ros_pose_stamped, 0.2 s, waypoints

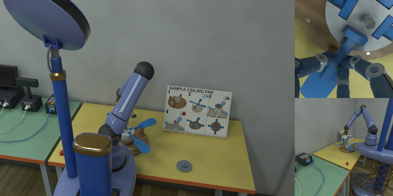R 437 49 102, 12 12 -99, -72 70 0, 7, tips 0 -23 146, 5 2 147, -5 2 147. Base. Camera -931 -302 1210, 83 11 -54, 16 -99 4
pose: {position: {x: 0.4371, y: 0.0487, z: 0.1023}, orientation: {x: -0.388, y: 0.918, z: 0.034, w: 0.079}}
gripper: {position: 0.0068}
thumb: {thumb_x: 0.0000, thumb_y: -0.0233, thumb_z: 0.1460}
index: {index_x: 0.0052, index_y: 0.0016, index_z: 0.1473}
middle: {middle_x: -0.0053, middle_y: 0.0016, middle_z: 0.1472}
base: {forward: 0.0000, left: 0.0000, turn_left: 0.000}

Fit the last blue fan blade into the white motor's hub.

pose: {position: {x: 0.4371, y: 0.0487, z: 0.0961}, orientation: {x: -0.388, y: 0.918, z: 0.034, w: 0.079}}
gripper: {position: 0.0138}
thumb: {thumb_x: 0.0000, thumb_y: -0.0110, thumb_z: 0.1409}
index: {index_x: -0.0150, index_y: -0.0085, index_z: 0.1330}
middle: {middle_x: 0.0147, middle_y: -0.0084, middle_z: 0.1337}
base: {forward: 0.0001, left: -0.0001, turn_left: 0.000}
